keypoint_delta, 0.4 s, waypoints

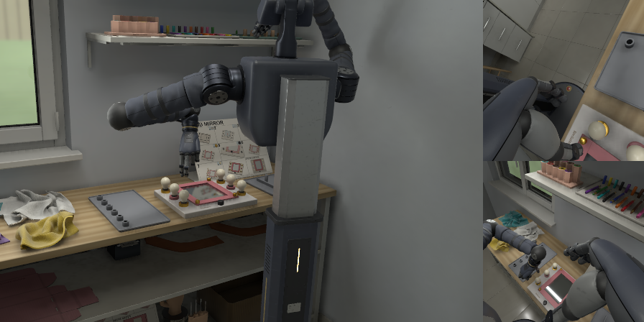R 102 44 1816, -26 87 -42, -85 0 52, 96, tips 15 -12 123, 21 106 124, 4 106 125, -13 107 122, -28 104 102. L -188 550 1741, -1 97 25, -5 -25 97, 67, tips 16 -6 124, 23 -87 126, 6 -88 125, -10 -41 64, -22 -40 57. Base. Camera 1503, 1 28 96, 100 -5 0

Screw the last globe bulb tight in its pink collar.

R500500501499500499499500500t500500500 L503496495500500502500500493t500500500i500500500m500500500r500501502l500500500
